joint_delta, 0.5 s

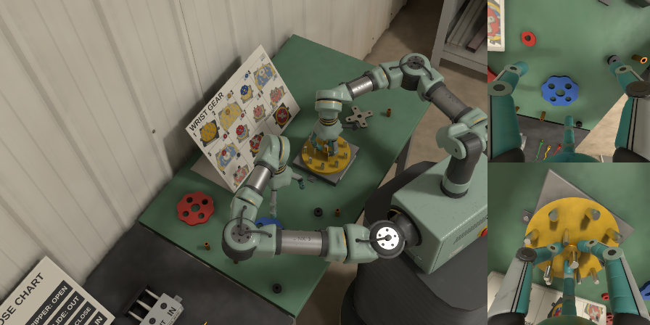R joints 94 8 -93 88 -119 105 116, 487 36 60, -1 2 -100, -36 93 2, 26, tips 0 -18 146, 20 12 147, -20 11 147. L joints 109 60 -98 121 -115 112 -85, 409 292 126, 0 0 -100, -32 -95 0, 135, tips 0 75 147, 65 -37 147, -65 -38 147. Torso joints 309. Base. Camera -390 770 1676, 51 -24 -82, -56 -82 -11

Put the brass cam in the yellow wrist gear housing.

R495500498499497496501506t500497500i503501500m497502500 Lt500500500i500500500m500500500 B500500500
